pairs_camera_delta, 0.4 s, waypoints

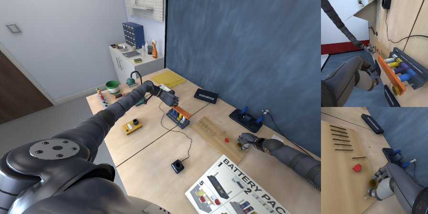R 502 237 693, 0 70 71, 22 -70 68, 18, tips 15 24 125, 15 70 126, 7 44 74, -10 40 66, -21 39 59. L 103 -25 757, 67 13 73, -53 -60 59, 0, tips 16 -36 123, 17 -56 124, 6 -43 73, -10 -40 65, -22 -39 59. Base. Head 29 46. Camera 687, 0 -70 -72

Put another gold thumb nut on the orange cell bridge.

R: position x=+0 y=+0 z=+0 rotation rx=-0.5 ry=+0.1 rz=-0.1 grip=-7 thumb thumb_x=+0 thumb_y=+5 thumb_z=+0 index index_x=+0 index_y=-6 index_z=+0 middle middle_x=+0 middle_y=+0 middle_z=-1 ring ring_x=+0 ring_y=+0 ring_z=+0 little little_x=+0 little_y=+0 little_z=+0 | L: position x=+0 y=+0 z=+0 rotation rx=-0.5 ry=-0.6 rz=-0.1 thumb thumb_x=+0 thumb_y=-6 thumb_z=-2 index index_x=+0 index_y=+7 index_z=-2 middle middle_x=+0 middle_y=-1 middle_z=-1 ring ring_x=+0 ring_y=-1 ring_z=-1 little little_x=+1 little_y=+0 little_z=-1 | base forward=+0 left=+0 turn_left=+0.0
